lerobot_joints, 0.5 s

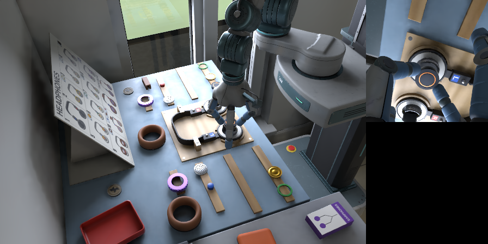R joints 53 -94 18 129 0 33 67, 387 61 55, 0 -1 -100, 89 -45 0, 35, tips 0 -27 157, 99 0 155, 0 27 157, -99 0 155. Torso joints 554. Camera 716 716 768, -19 -69 -70, -95 31 -5
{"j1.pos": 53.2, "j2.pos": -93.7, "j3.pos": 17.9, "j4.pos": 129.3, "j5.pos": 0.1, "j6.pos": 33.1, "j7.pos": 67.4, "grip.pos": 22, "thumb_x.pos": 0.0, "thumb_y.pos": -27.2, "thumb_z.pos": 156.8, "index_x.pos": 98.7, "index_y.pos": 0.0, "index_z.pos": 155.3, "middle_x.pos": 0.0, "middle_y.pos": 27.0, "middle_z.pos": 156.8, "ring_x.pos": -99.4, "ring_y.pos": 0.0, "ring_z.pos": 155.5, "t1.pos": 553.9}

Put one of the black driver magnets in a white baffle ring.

{"j1.pos": 52.0, "j2.pos": -92.8, "j3.pos": 19.7, "j4.pos": 130.0, "j5.pos": 0.3, "j6.pos": 30.6, "j7.pos": 45.8, "grip.pos": 13, "thumb_x.pos": 0.0, "thumb_y.pos": -22.7, "thumb_z.pos": 155.3, "index_x.pos": 98.3, "index_y.pos": 0.0, "index_z.pos": 155.5, "middle_x.pos": 0.0, "middle_y.pos": 19.3, "middle_z.pos": 153.9, "ring_x.pos": -99.3, "ring_y.pos": 0.0, "ring_z.pos": 155.5, "t1.pos": 553.9}
